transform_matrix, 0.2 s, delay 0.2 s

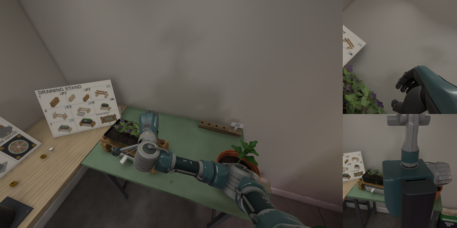R 559 82 249, 69 0 -72, 72 6 69, 25, tips 15 27 124, 21 66 125, 4 67 125, -13 67 121, -28 70 109. Base. Head -3 43. Camera 136 -6 694, 73 -4 -68, -5 -100 0
matrix: -0.043 0.722 0.691 0.559 0.998 0.063 -0.003 0.082 -0.046 0.689 -0.723 0.249; gripper: 0.025; thumb: 0.015 0.027 0.124; index: 0.021 0.066 0.125; middle: 0.004 0.067 0.125; ring: -0.013 0.067 0.121; little: -0.028 0.070 0.109
base: 0.000 0.000 0.000
head: -0.050 0.749

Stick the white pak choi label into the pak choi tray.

matrix: -0.018 0.772 0.635 0.570 0.999 0.044 -0.025 0.030 -0.047 0.634 -0.772 0.239; gripper: 0.017; thumb: 0.016 0.035 0.123; index: 0.021 0.063 0.125; middle: 0.004 0.065 0.125; ring: -0.013 0.065 0.121; little: -0.028 0.068 0.109
head: -0.048 0.749
